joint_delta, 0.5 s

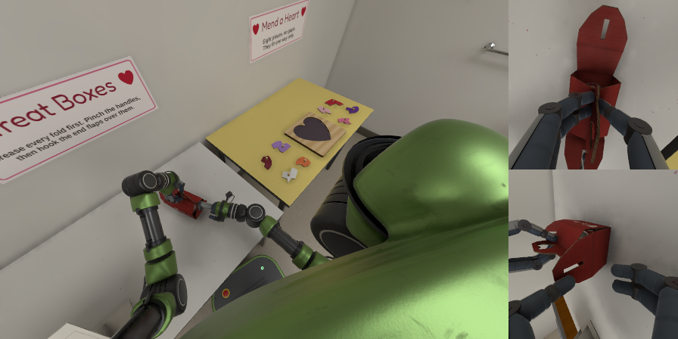R joints -19 -26 117 95 -29 86, 432 10 858, 54 59 -59, -40 -44 -80, 45, tips 0 -32 130, 12 30 130, -12 31 131. L joints -11 13 108 24 -88 146, 549 81 878, 0 0 -100, 63 -78 0, 0, tips 0 10 146, 12 -6 146, -12 -8 146. Torso joints 575. Base. Camera 94 -37 1570, 49 -29 -82, -51 -86 0

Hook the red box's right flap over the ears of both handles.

R487517455675498329501t500499499i500500500m500500500 L511481517520522488500t500501498i500502499m500502499 B500500500
